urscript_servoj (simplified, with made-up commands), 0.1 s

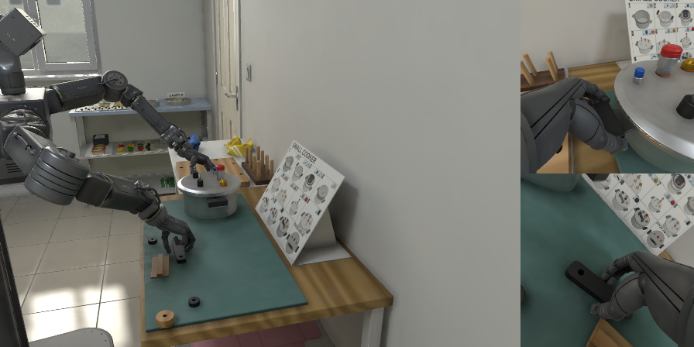R joints 85 80 -122 127 23 -50 84, 417 -318 23, 0 0 -100, 99 -11 0, 38, tips 13 14 105, 20 65 106, 6 64 106, -8 33 55, -18 32 50. L joints 103 26 -141 83 63 7 100, 615 58 92, -10 -64 -77, -99 16 0, 60, tips 13 -3 104, 17 -76 105, 4 -76 105, -11 -76 102, -23 -77 91. Torso joints 708. Base. Camera 184 -1386 624, 40 86 -33, 91 -42 0
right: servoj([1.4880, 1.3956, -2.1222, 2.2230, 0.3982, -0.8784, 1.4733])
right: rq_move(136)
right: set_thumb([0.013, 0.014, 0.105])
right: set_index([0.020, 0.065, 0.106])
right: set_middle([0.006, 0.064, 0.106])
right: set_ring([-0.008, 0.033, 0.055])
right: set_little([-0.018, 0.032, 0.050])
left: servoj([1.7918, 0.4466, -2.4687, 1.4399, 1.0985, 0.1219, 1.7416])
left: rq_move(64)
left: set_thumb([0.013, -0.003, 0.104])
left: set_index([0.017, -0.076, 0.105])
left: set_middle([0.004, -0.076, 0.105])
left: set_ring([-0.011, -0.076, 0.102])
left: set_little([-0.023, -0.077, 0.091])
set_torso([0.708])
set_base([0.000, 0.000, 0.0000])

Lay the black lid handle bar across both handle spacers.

right: servoj([1.4854, 1.3944, -2.1230, 2.2207, 0.3940, -0.8768, 1.4770])
right: rq_move(143)
right: set_thumb([0.013, 0.017, 0.105])
right: set_index([0.020, 0.063, 0.106])
right: set_middle([0.006, 0.062, 0.106])
right: set_little([-0.017, 0.032, 0.050])
left: servoj([1.7926, 0.4450, -2.4707, 1.4391, 1.0987, 0.1235, 1.7435])
left: rq_move(111)
left: set_thumb([0.013, -0.009, 0.105])
left: set_index([0.017, -0.074, 0.105])
left: set_middle([0.003, -0.074, 0.104])
left: set_ring([-0.010, -0.077, 0.102])
left: set_little([-0.023, -0.078, 0.091])
set_base([0.000, 0.000, -0.0002])
